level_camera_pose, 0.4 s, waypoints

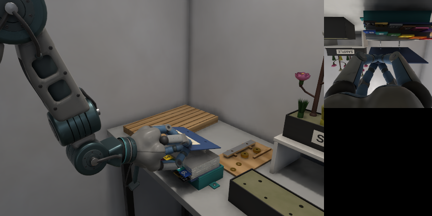R 50 336 582, 80 25 54, -25 -68 69, 3, tips 0 -11 156, 11 0 156, 0 11 156, -11 0 157. Base. Camera 471, -1 37 93, 100 2 0
R512584395580525554475432569003t500500500i500500500m500500500r500500500 B500500500

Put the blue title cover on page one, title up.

R513585396581524554474432568000t499520488i469498476m498470478r535498473
